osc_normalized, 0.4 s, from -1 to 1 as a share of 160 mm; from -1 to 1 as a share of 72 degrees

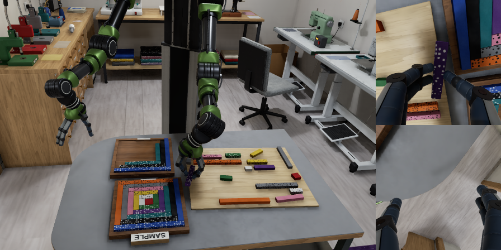R 685 -98 97, 20 2 -98, 96 -22 19, 126, tips 0 -75 146, 12 74 147, -12 74 147. L 622 415 68, -1 4 -100, 27 -96 -4, 15, tips 0 17 145, 12 -15 146, -12 -16 146. Base. Camera 1437 773 828, -77 -36 -52, -45 89 4

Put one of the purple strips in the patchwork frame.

[0.000, -0.003, 0.000, 0.000, 0.000, 0.000, -1.00, 0.000, 0.000, 0.000, 0.000, 0.000, 0.000, 0.000, 0.000, 0.000, -0.066, -0.628, 0.025, 0.104, -0.017, -0.417, 0.99, 0.000, 0.000, 0.000, 0.000, 0.000, 0.000, 0.000, 0.000, 0.000, 0.000, 0.000, 0.000]
